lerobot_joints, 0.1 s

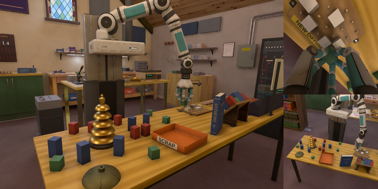R joints -67 63 96 0 22 145, 264 476 794, 0 -1 -100, 20 -98 0, 25, tips 0 -23 147, 20 -6 146, 8 18 144, -7 18 145, -21 -7 145. Torso joints 813. Camera 1189 -279 1055, -89 41 -19, 42 91 2
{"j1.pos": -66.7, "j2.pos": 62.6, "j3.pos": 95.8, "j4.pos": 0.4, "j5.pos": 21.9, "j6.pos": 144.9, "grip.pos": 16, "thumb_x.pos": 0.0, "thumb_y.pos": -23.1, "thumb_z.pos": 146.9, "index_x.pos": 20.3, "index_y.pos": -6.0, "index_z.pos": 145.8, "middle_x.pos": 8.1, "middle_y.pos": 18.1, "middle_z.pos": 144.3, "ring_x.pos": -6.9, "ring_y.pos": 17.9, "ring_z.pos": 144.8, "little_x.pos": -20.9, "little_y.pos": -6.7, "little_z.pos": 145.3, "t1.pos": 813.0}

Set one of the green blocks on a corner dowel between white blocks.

{"j1.pos": -66.7, "j2.pos": 62.5, "j3.pos": 96.0, "j4.pos": 0.5, "j5.pos": 21.7, "j6.pos": 144.8, "grip.pos": 7, "thumb_x.pos": 0.0, "thumb_y.pos": 7.1, "thumb_z.pos": 126.9, "index_x.pos": -16.7, "index_y.pos": 4.3, "index_z.pos": 114.9, "middle_x.pos": 12.9, "middle_y.pos": -12.8, "middle_z.pos": 129.3, "ring_x.pos": -10.9, "ring_y.pos": -14.1, "ring_z.pos": 128.8, "little_x.pos": 14.1, "little_y.pos": 3.5, "little_z.pos": 118.3, "t1.pos": 813.1}
